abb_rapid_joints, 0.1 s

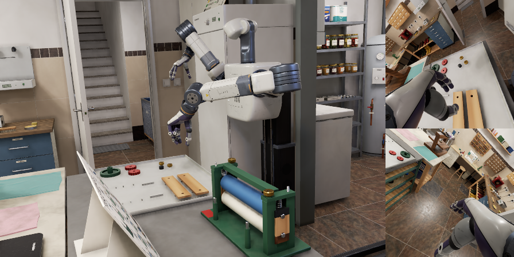R joints 148 16 74 104 68 95 57, 193 -595 380, 0 0 -100, 100 0 0, 96, tips 15 -12 123, 21 106 124, 4 106 125, -13 107 122, -28 104 102. L joints 110 66 -115 112 114 -49 -31, 488 224 174, 0 1 -100, -39 92 1, 37, tips 15 -21 124, 24 -73 125, 6 -73 125, -10 -40 66, -21 -39 60. Torso joints 747. Base. Camera 914 1488 501, -34 -92 -20, -93 36 -6
T_ROB_R: MoveAbsJ [147.8,15.5,73.7,104.0,67.9,94.7,56.6], vmax, fine, tool0;
T_ROB_R: g_MoveTo 96.0;
T_ROB_R: Set_thumb [14.9,-12.0,123.1];
T_ROB_R: Set_index [21.1,105.6,124.2];
T_ROB_R: Set_middle [3.9,106.3,125.3];
T_ROB_R: Set_ring [-12.6,106.7,121.6];
T_ROB_R: Set_little [-28.1,104.4,102.2];
T_ROB_L: MoveAbsJ [110.5,66.0,-114.6,111.8,113.6,-48.9,-31.3], vmax, fine, tool0;
T_ROB_L: g_MoveTo 37.3;
T_ROB_L: Set_thumb [14.8,-20.7,124.3];
T_ROB_L: Set_index [23.6,-73.3,125.1];
T_ROB_L: Set_middle [5.9,-72.8,124.9];
T_ROB_L: Set_ring [-9.7,-40.4,65.7];
T_ROB_L: Set_little [-20.9,-39.3,59.9];
Set_torso [747.1];
Set_base [0.0,0.0,0.0];

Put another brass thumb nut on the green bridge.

T_ROB_R: MoveAbsJ [147.9,15.5,73.6,103.9,67.9,94.8,56.7], vmax, fine, tool0;
T_ROB_L: MoveAbsJ [103.7,52.6,-110.9,106.3,122.0,-49.4,-46.6], vmax, fine, tool0;
T_ROB_L: g_MoveTo 37.5;
T_ROB_L: Set_thumb [14.9,-20.5,124.3];
T_ROB_L: Set_ring [-9.7,-40.5,65.6];
T_ROB_L: Set_little [-20.7,-39.3,60.0];
Set_torso [746.0];
Set_base [-0.1,0.0,0.0];
